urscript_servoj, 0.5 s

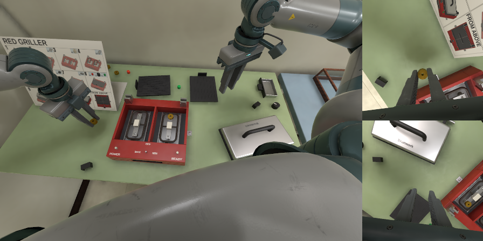R joints 85 64 -73 139 -82 100 64, 407 -300 188, 0 0 -100, -19 98 0, 30. L joints 98 49 -107 127 87 -78 127, 484 227 99, 1 0 -100, 75 -66 1, 23. Torso joints 738. Base. Camera 117 -21 585, 46 -16 -87, -32 -95 0
servoj([1.4857, 1.1186, -1.2717, 2.4175, -1.4279, 1.7415, 1.1169]) # right
rq_move(194) # right
servoj([1.7167, 0.8493, -1.8629, 2.2131, 1.5243, -1.3681, 2.2098]) # left
rq_move(209) # left
set_torso([0.738])
set_base([0.000, 0.000, 0.0000])

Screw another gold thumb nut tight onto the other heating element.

servoj([1.4794, 1.1201, -1.2750, 2.4194, -1.4366, 1.7368, 1.1161]) # right
servoj([1.7169, 0.5761, -1.8014, 2.3250, 1.5521, -1.3740, 2.6572]) # left
rq_move(226) # left
set_torso([0.741])
set_base([0.000, 0.000, 0.0004])
